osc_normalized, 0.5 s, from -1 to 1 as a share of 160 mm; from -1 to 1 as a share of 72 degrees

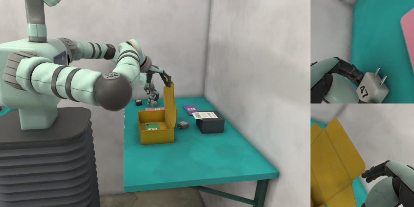R 474 -56 272, 16 7 -98, 90 41 18, 81, tips 13 -8 104, 18 87 105, 3 87 105. L 511 458 20, -21 27 -94, -79 -61 0, 38, tips 13 -12 104, 18 -62 106, 4 -64 105. Base. Camera 343 -929 541, 13 93 -36, 99 -14 0

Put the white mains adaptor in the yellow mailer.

[0.000, 0.000, 0.000, 0.000, 0.000, 0.000, -1.00, 0.000, 0.000, 0.000, 0.000, 0.000, 0.000, 0.000, 0.000, 0.000, 0.001, 0.000, 0.080, 0.000, 0.000, 0.000, 0.50, 0.006, -0.114, -0.027, -0.004, 0.072, -0.017, 0.000, 0.044, -0.010, 0.000, 0.000, 0.000]
